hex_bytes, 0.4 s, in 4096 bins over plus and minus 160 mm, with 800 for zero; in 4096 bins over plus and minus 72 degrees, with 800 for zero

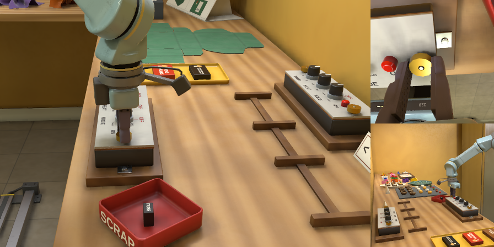R -89 319 644, 1 100 1, 25 1 -97, 23. Camera 398, 1 42 91, 100 -3 0

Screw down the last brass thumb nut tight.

85D7FD7B38057FF48B78D
